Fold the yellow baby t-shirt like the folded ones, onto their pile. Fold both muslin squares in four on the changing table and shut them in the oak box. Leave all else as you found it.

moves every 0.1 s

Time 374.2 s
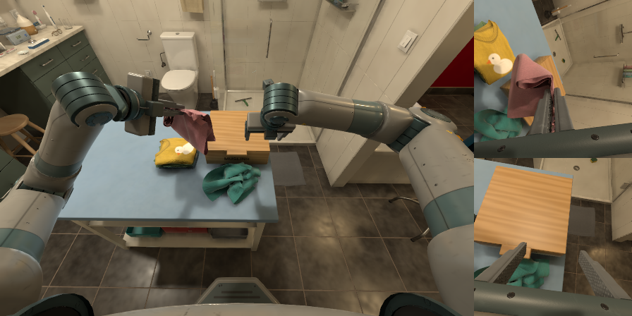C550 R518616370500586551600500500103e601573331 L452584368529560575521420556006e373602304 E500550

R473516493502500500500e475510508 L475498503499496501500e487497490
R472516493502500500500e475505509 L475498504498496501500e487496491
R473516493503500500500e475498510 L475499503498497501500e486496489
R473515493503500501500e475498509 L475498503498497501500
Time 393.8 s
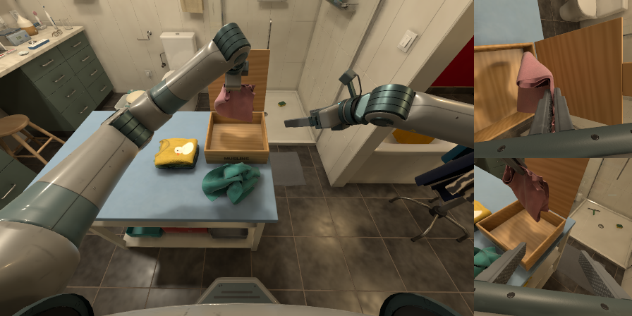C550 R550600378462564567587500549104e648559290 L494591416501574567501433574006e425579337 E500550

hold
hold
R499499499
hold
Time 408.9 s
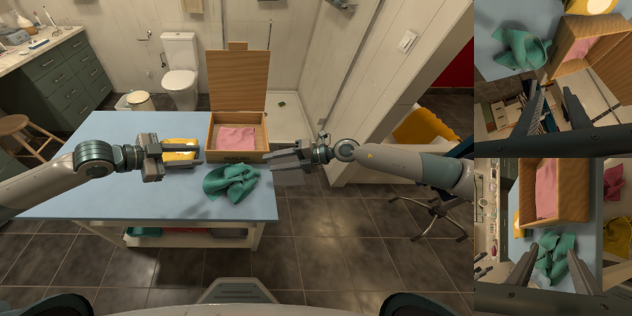C550 R525639360418553522551585486056e644581292 L467612347575547546465470589040e345593271 E500550

R500499499500500500496
hold
R500499499500500500496
hold
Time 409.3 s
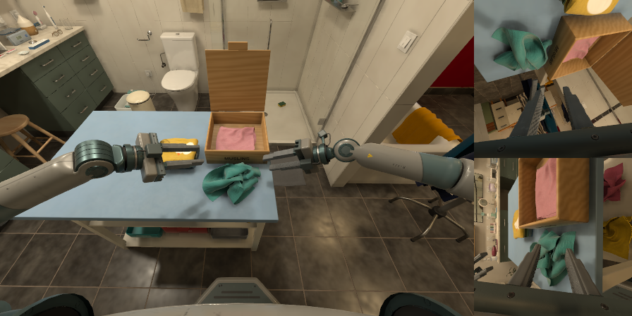C550 R525639360418553522551585486048e643581292 L466613347575547546465470589040e345593271 E500550

R500499498500500500496
L501499499
R500499499501500500496
hold
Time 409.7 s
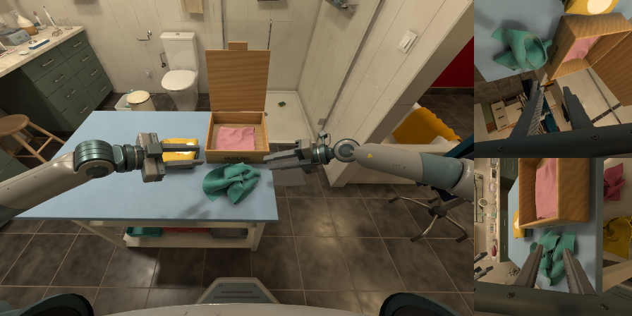C550 R525639360418553522551585486040e643581292 L467613347575547546465470589040e345593271 E500550

R500499499500500500496 L501499498
hold
hold
hold
R494502502498500504500
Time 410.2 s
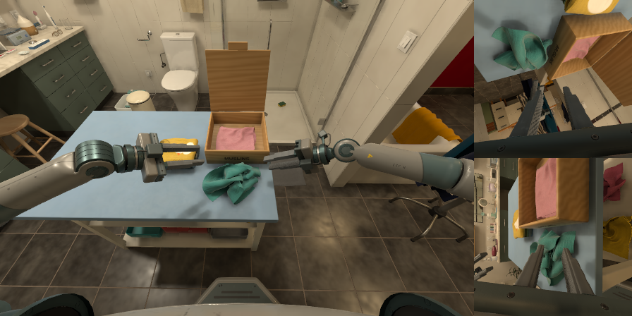C550 R525639360418553522551585486036e643581292 L467612347575547546465470589040e345593271 E500550

R488505504495500509500
R482508505493500513500
R481508506493501514500
R481509506493501514500
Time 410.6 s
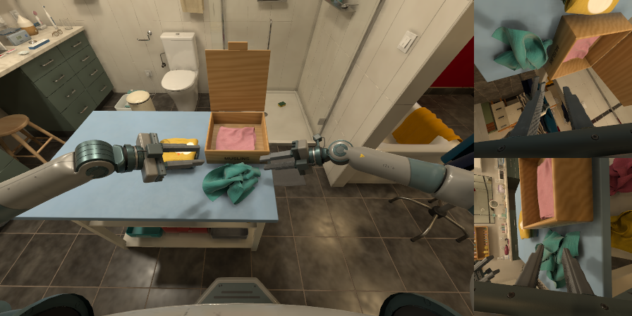C550 R520641361412544519540589480036e640590292 L467613347575547546465470589040e345593271 E500550

R482509506493501513500 L500499499
R484511504495500509500
R487513503
R489515501
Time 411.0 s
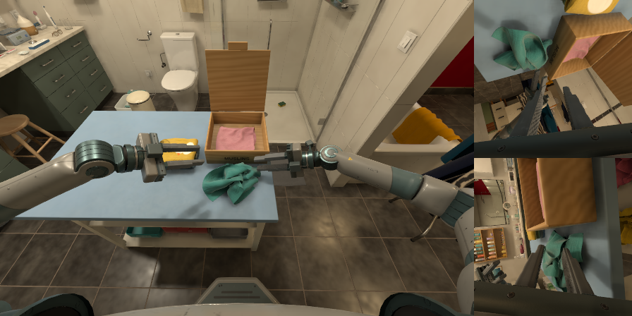C550 R515645363408535517530592474036e634601292 L467612347575547546465470589040e345593271 E500550

R490515500
R489510500
R487505501
R484501502
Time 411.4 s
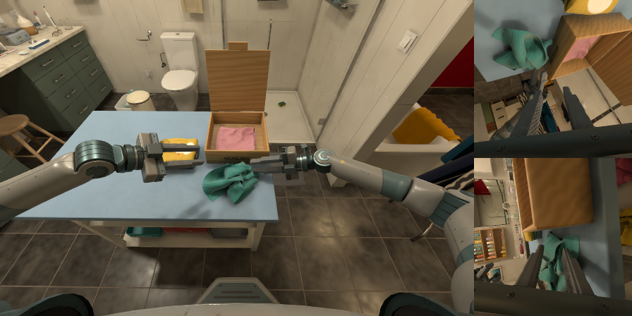C550 R511649364408534517529592474036e631604294 L467612347575547546465470589040e345593271 E500550

R484499502
R489498502
R494499500
hold
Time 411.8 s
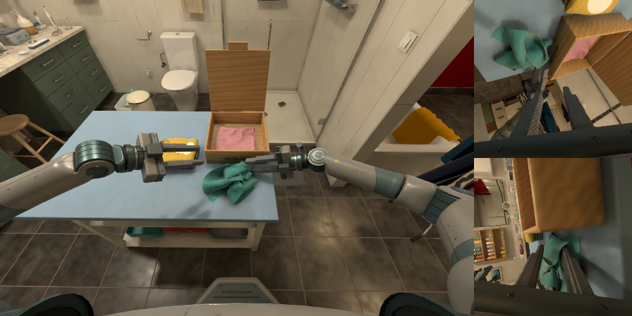C550 R507649365408535517530592474036e628604296 L467613347575547546465470589040e345593271 E500550

hold
hold
R499500499500500500495
R498501500
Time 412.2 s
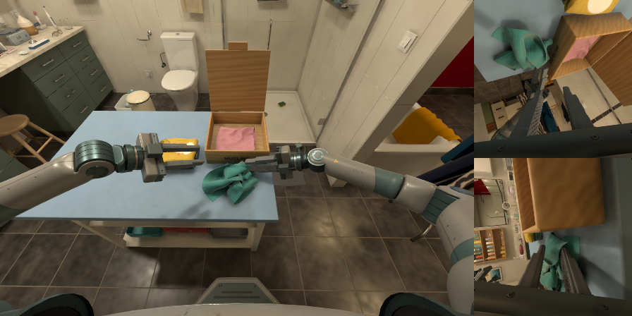C550 R506650365408535517530592474031e628604296 L467613347575547546465470589040e345593271 E500550

R498503500500500500495
R500504499
R502506498500500500495
R503506497
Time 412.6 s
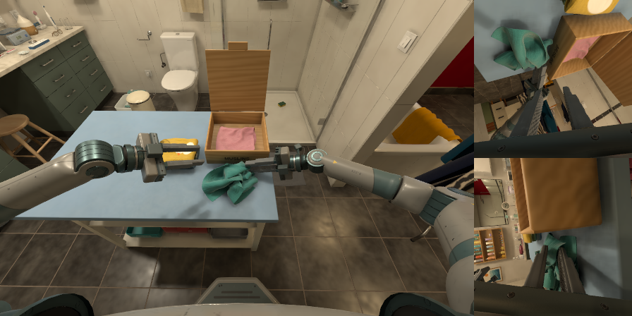C550 R506651364408535517530592473021e628605296 L467613347575547546465470589040e345593271 E500550

R502504497500500500495
hold
R500500499500500500495
hold
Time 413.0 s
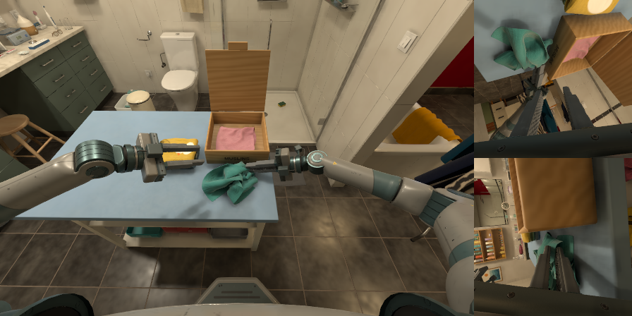C550 R507652364408535517530592473011e628606295 L467613347575547546465470589040e345593271 E500550

R500499499500500500497
hold
R501499499500500500497
hold
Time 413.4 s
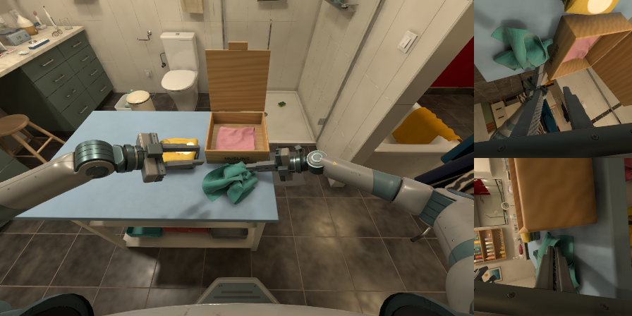C550 R506652364408535517530592473002e627606295 L467613347575547546465470589040e345593271 E500550

hold
hold
hold
R500499499500500500504
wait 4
R500497499
R502488497502501500500
R504477495503501499500
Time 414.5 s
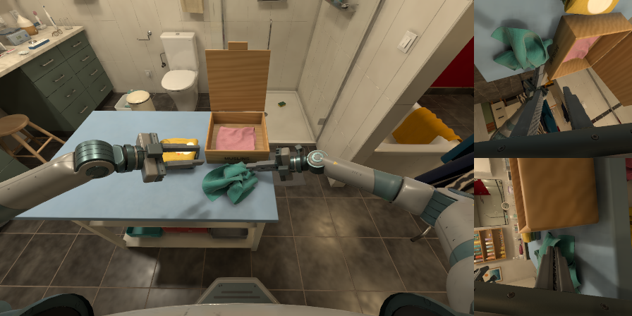C550 R507652364408535517530592473002e628606295 L467613347575547546465470589040e345593271 E500550

R506468494503501498500
R506465494503500497500
R507465494503500497500
R506465494503500498500
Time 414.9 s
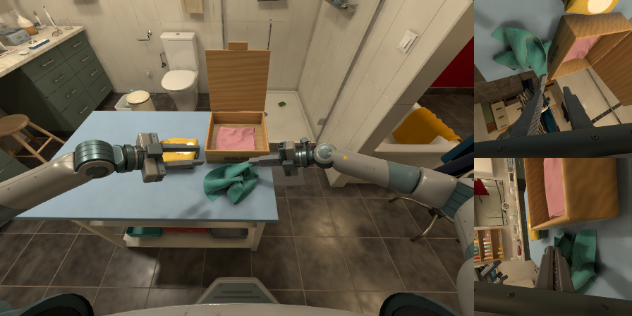C550 R509640362409537519533592477002e634596296 L467613347575547546465470589040e345593271 E500550

R506464495503500498500
R505463496503501498500
R505462497503501497500
R505462497503501497500
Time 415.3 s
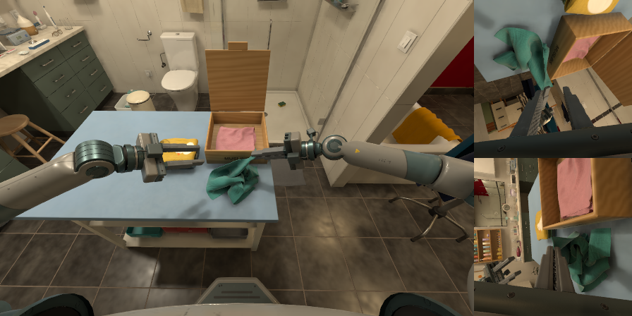C550 R511629361410538522534592480002e638585297 L467613347575547546465470589040e345593271 E500550

R505462497503501497500
R505462497503501497500
R505463497503501497500
R504462497503501497500
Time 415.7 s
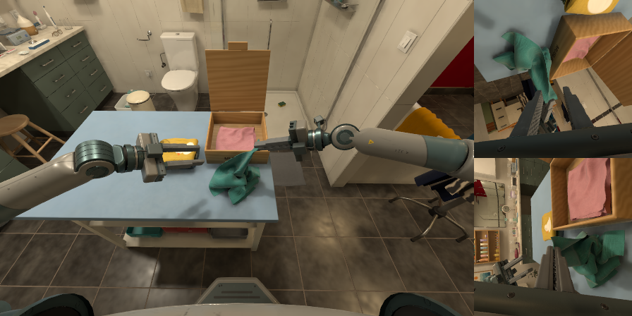C550 R513615361412541525538591482002e641573298 L467613347575547546465470589040e345593271 E500550

R505462498503501497500
R505462498503501497500e504469501
R505463498503501497500
R505463497503501497500
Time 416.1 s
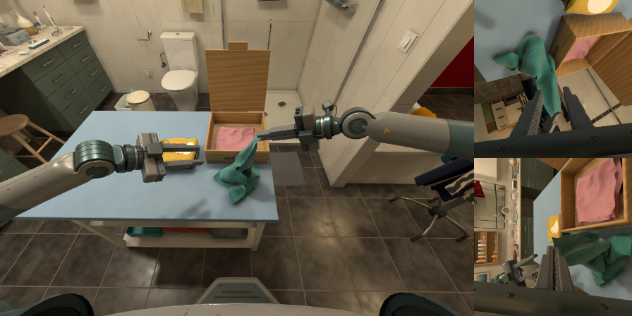C550 R514602360414543527541590485002e644562298 L467612347575547546465470589040e345593271 E500550

R505464497502502498500
R505464498501502499500
R506465498500502499500
R507465499500502499500
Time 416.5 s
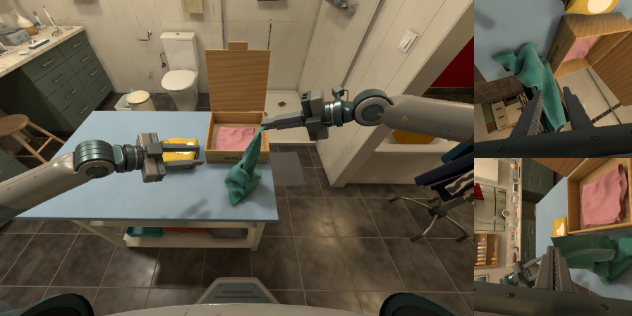C550 R516591360416545530542589485002e645555296 L467612347575547546465470589040e345593271 E500550

R507465498500503499500
R507465499500503500500
R507465499500503500500
R507465499500503500500
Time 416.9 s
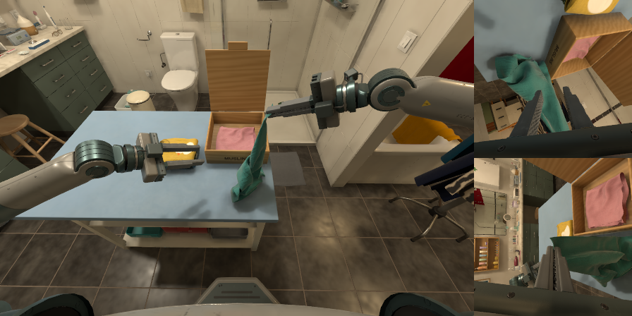C550 R519579360417545533542589483002e647550294 L467612347575547546465470589040e345593271 E500550

R507466498500503499500e502481495
R507465498500503499500
R507466498500503499500
R507465498500503499500
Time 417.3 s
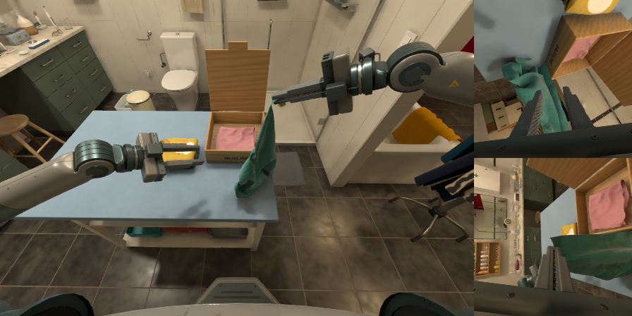C550 R521567360419546536542589481002e648543291 L467612347575547546465470589040e345593271 E500550

R507466499500503499500
R508466499500503499500
R508467499500503500500
R509467498500504500500
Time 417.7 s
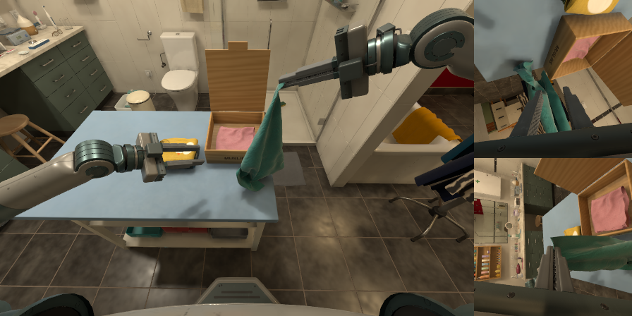C550 R524556360421547539542588480002e649539290 L467612347575547546465470589040e345593271 E500550

R509468498500504500500
R509467499500505500500
R509468499500505500500
R509468499500505500500e501485494
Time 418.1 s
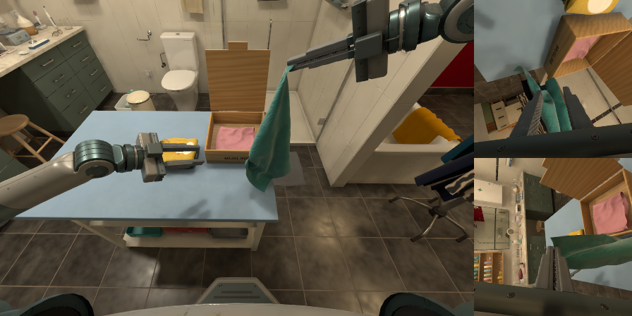C550 R527546360423547543541588477002e649535288 L467612347575547546465470589040e345593271 E500550

R510468499500505500500
R510469498500505500500
R510469498500505500500
R509469498500505500500
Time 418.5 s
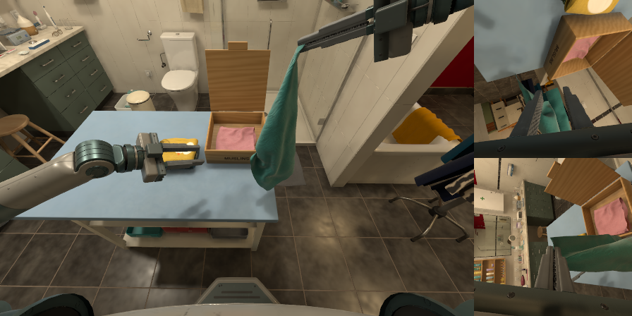C550 R531535360426547547540588475002e649530285 L467612347575547546465470589040e345593271 E500550

R509468499500505500500
R509470499500505500500
R506478499
R503489498
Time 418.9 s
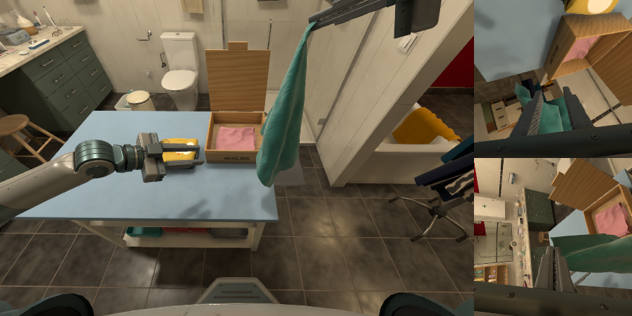C550 R533527360428547551538588473002e649526284 L467612347575547546465470589040e345593271 E500550

hold
hold
hold
hold
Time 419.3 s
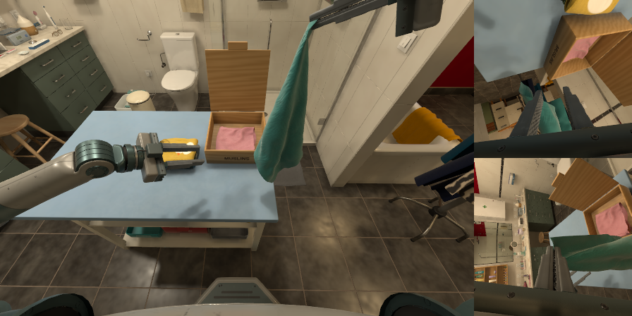C550 R533526360428547551538588473002e649526284 L467612347575547546465470589040e345593271 E500550

hold
hold
hold
hold
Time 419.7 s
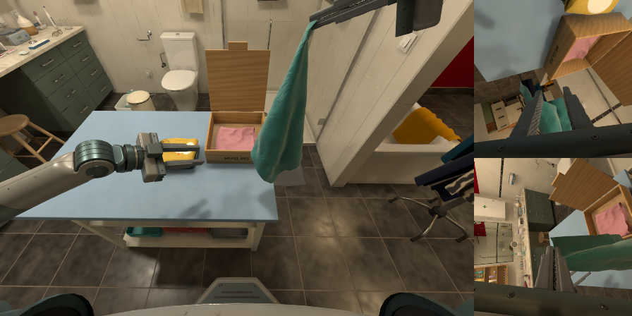C550 R533526360428547551538588473002e649526284 L467612347575547546465470589040e345593271 E500550

hold
hold
hold
hold
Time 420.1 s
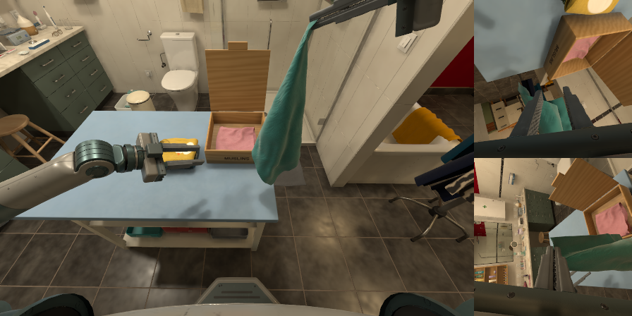C550 R533526360428547551538588473002e649526284 L467612347575547546465470589040e345593271 E500550

hold
hold
hold
hold
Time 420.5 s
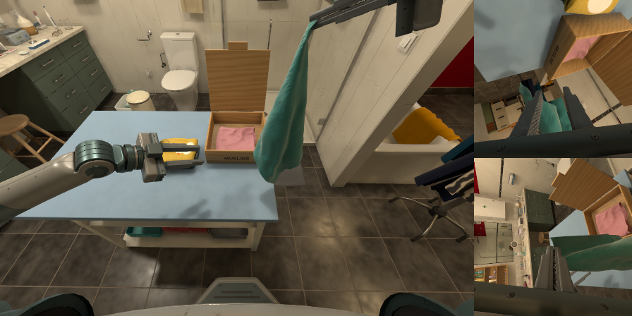C550 R533526360428547551538588473002e649526284 L467612347575547546465470589040e345593271 E500550

hold
hold
hold
hold
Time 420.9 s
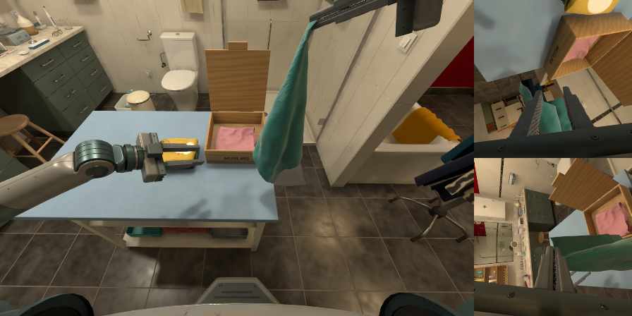C550 R533526360428547551538588473002e649526284 L467612347575547546465470589040e345593271 E500550

hold
hold
hold
hold
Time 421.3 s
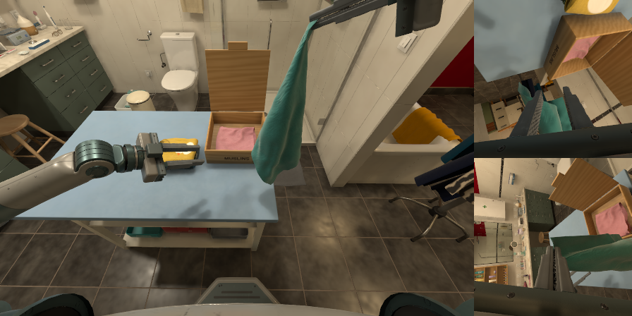C550 R533526360428547551538588473002e649526284 L467612347575547546465470589040e345593271 E500550

hold
hold
hold
hold
hold
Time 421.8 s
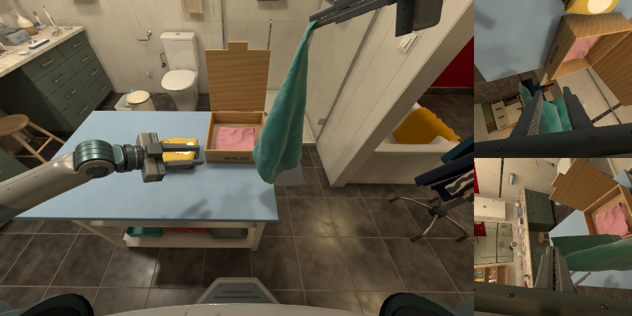C550 R533526360428547551538588473002e649526284 L467612347575547546465470589040e345593271 E500550

hold
hold
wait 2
R500499499501499499500
R500499499505497497500
